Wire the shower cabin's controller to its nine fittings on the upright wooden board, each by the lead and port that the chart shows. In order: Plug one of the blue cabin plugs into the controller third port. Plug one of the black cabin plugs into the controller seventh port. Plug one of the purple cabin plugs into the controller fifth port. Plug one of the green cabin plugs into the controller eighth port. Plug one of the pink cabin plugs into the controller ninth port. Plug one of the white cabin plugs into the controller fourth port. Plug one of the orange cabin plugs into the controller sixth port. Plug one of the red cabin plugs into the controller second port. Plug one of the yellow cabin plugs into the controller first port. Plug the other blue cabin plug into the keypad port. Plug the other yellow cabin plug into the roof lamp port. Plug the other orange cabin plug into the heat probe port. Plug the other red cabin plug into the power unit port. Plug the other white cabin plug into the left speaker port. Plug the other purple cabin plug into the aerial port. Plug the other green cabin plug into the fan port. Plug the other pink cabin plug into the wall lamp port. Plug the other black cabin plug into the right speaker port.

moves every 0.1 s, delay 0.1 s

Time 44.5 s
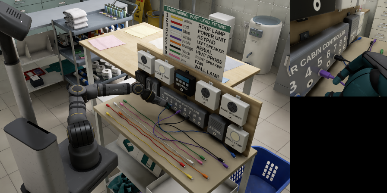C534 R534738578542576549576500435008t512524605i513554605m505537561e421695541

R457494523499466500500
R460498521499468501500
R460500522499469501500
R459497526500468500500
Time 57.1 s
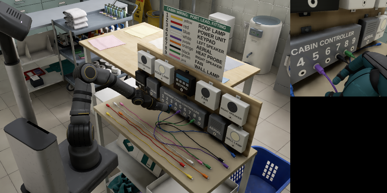C534 R531738569521578559594501465007t512525604i513554606m506536562e443653520

R433496549501459500500
R432502548500461501500
R432508546500462501500
R432512546500463501500
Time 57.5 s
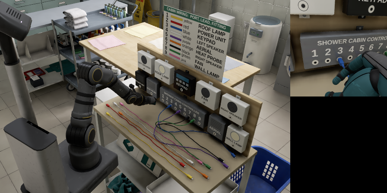C534 R505736586492577563599499514008t512525604i513554606m506537562e452646507

R433515546500464501500
R433517546500465502500
R443524541500469502500
R458533534500476502500
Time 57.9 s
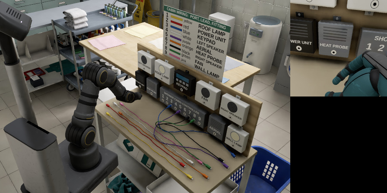C534 R485740598471577556588499547008t512525604i513554606m506537562e456648509

R477537524500484501500
R492535514
R500526506
hold
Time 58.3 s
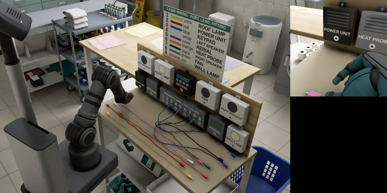C534 R473751607458577548575499566008t512525604i513554606m506537562e464657517

hold
hold
R501501500
hold
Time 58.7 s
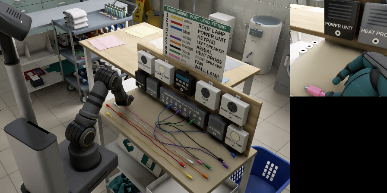C534 R473754607458577548575500566008t512525604i513554606m506537562e465658518

R500502501
R496506506
R492511510
R489515514
R490517513
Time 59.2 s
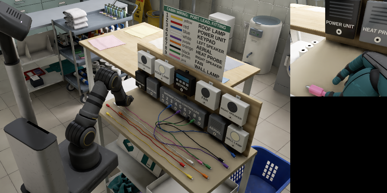C534 R472755609458577548575500566008t512525604i513554606m506537562e464659520

R492514510
R495510506
R498505503
hold
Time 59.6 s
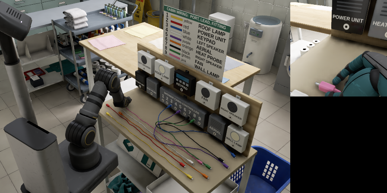C534 R469760613458577548575500566008t513525604i513554606m506537562e463663525

hold
Rt499502501i500495500
Rt499503501i500494500
Rt499504500
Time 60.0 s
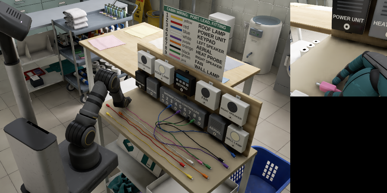C534 R469760613458577548575499566007t513525605i513552606m506537562e463663525

Rt499506500i501493500
Rt499503499i501496499
Rt499507498i501493498
Rt500510496i502490495m500500497
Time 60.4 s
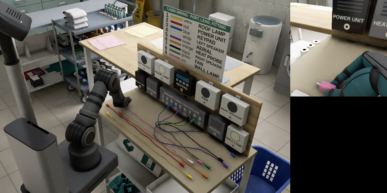C534 R469760613458577548575500566003t514527605i514547606m506537562e463663525

Rt500513496i502489495
Ri502490495
Rm500500497
hold
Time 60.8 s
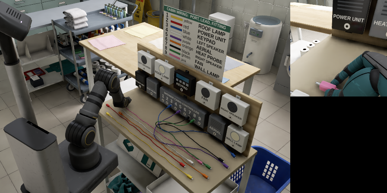C534 R469760613458577548575500566002t514528605i514547606m506537559e463664525

hold
R501491498500503501500m500500497
R503480495500507500500
R513468487500515500500t500510497i501490496
R525461478500522500500t500506498i500493497m500500498
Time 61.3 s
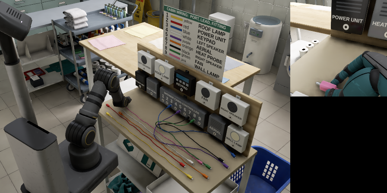C534 R469758612458577549577500564001t514528605i514548606m506537555e461662524

R541459468500529500500t500505499i500494498e462469479
R551459461500533500500t500506498i501493498m500501500
R558461457500535500500t500508498i501492498
R560463454500536500500t501510497i502491497m500501500
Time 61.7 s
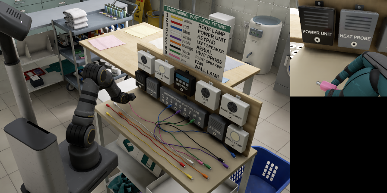C534 R480746604474577558591500541002t513528605i513548606m506537554e451652517

R562469452500535500500t501510497i502489496m500500499
R563476450500534500500t501511496i502488495
R564485448500531500500t501512496m500500499
R564493447499529500500e486507513
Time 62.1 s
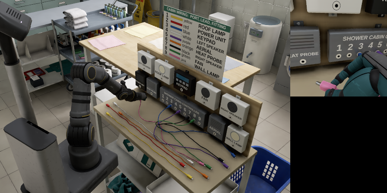C534 R500736591497577564600500504002t514528605i514547605m506538554e441647512

R564501445499527499500e497510516
R563507445499525499500e507512518
R562511444500524499500e518513517
R562514443500523500500t501510497i502490497e524515517
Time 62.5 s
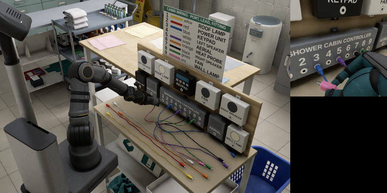C534 R525735572519577561596500470002t514528604i513547605m506538553e441650517

R562515444500522500500t501509497i502492497e526519519
R562515444499522500500t501510497i502490497e527524522
R562514445499522499500t501511497i502489496e526531526
R561515446500522499500i501488495e522543535
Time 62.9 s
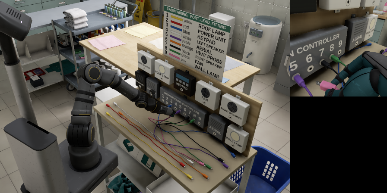C534 R543739557531577556587501451002t514528604i514548606m506538553e448655522

R559515459500521499500t501512496e514567547
R555514475500519499500
R543511494500515499500i502489496
R531508505499511499500
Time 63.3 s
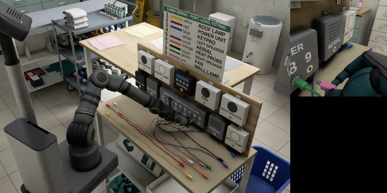C534 R565745542545577546571500430002t514528604i513548605m506538553e454680538

R517505508
hold
R502501502500501500500
Rt500507498i501491497
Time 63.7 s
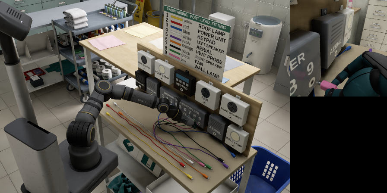C534 R571746544548577542566500425002t514529604i513548605m506538553e455690541

R500500500t500504499i501494498
Rm500499501
Rt500505499m500499502
R501500501
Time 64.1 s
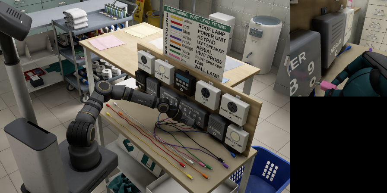C534 R571747545548577542566500425003t514528605i513548605m506538553e455690541

R502501503
R503501504
R504501504
R505500504
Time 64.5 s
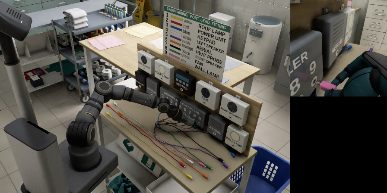C534 R572747545548577542566500425002t514527605i513548605m506537555e455692541

R505500503
R504500502
Rt501507498m500500501
Rt501508498i501492498m499500500
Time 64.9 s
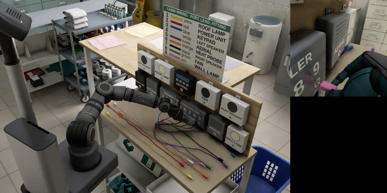C534 R573747546548577542566500425002t513527605i513548605m506537555e456693541

Rt502510497i502491497m500500499
Rt502510497i502490497m500501498
Rt502512497i502489496
R502500502500501500500t503517494i503484493
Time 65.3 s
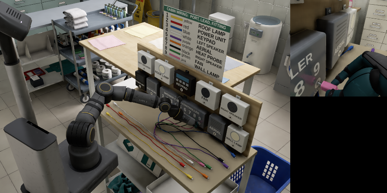C534 R573747546548577542566500425002t513528604i514548606m506538554e456693541

R503499503500503500500t504526488i505474486
R503498505500506500500t505530485i505470482
R503499506500506500500i503469481
R503500506500506499500i505469482
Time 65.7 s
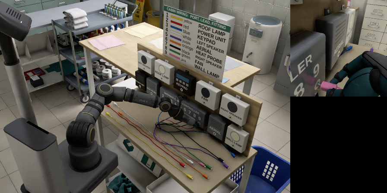C534 R573746546550577540562500422000t511530604i514548605m506538553e456697542

Rt508530485i507470483m500500499
hold
hold
hold
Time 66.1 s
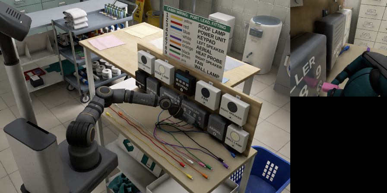C534 R574746547552577537559499419000t511530604i513548606m506538553e455699542

R503501504500501500500
R504501506500502500500
R506500507501504500500
R507500509501505500500
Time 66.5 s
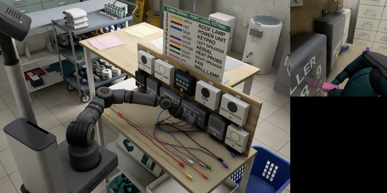C534 R574746547553577536557499418000t510530604i513548606m506538553e456701542

R508501509t510529485
R508502509500503500500
hold
R505500506t507529485i507469482
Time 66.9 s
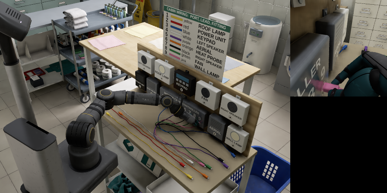C534 R575746548554577534554500416000t510531604i513548606m506538553e457703542

hold
hold
hold
hold
R502500502t507523490i505474487
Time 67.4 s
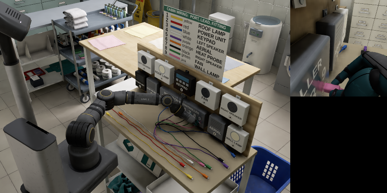C534 R575746548554577534553500415000t508531603i513548606m506538553e457703542

R499500499t503509497i502489496
R499500498t500499500i500501500
Rt500499500i500501500
Rt500499500i500502500
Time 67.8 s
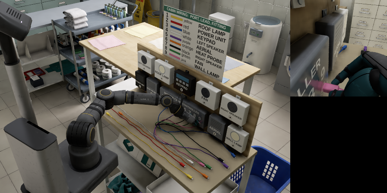C534 R575746548554577534553500415002t508529604i513550606m506538553e456703542

Rt500499500i500502500
R500500500t500496500i499505500m500500501
Rt503495500m500499504
Rt504496500i500502499m500499503
R499499499t504499500m500499506
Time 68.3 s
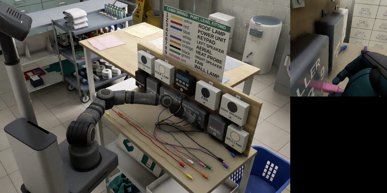C534 R575746548554577534553500416008t509525604i513555606m506537555e456703542

R494492495t502500501m500500503
R488485491498498500500
R484480483493493501500m500500502
R484480478486487503500t501500500
